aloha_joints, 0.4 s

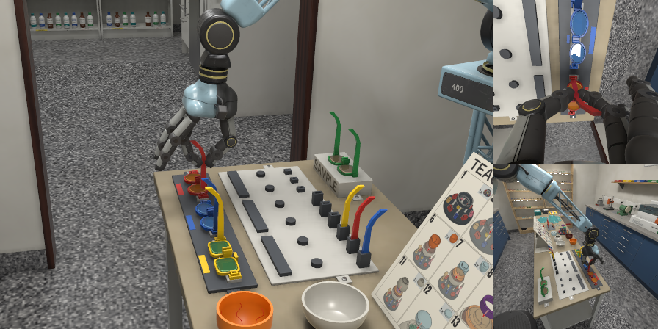R joints 5 46 -11 89 12 40 -5, 815 -170 105, 10 -3 -99, 96 -27 10, 1, tips 0 -13 174, 30 99 175, 0 12 177, -30 95 176. Torso joints 584. Base. Camera 1350 908 630, -47 -78 -41, -86 50 3
[0.087, 0.810, -0.196, 1.552, 0.207, 0.698, -0.089, 0.01, 0.000, -0.013, 0.174, 0.030, 0.099, 0.175, 0.000, 0.012, 0.177, -0.030, 0.095, 0.176, 0.584, 0.000, 0.000, 0.000]

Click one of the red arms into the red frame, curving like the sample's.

[0.088, 0.812, -0.195, 1.555, 0.207, 0.686, -0.091, 0.00, 0.000, 0.023, 0.151, 0.030, 0.097, 0.176, 0.000, -0.041, 0.135, -0.030, 0.095, 0.176, 0.584, 0.000, 0.000, 0.000]
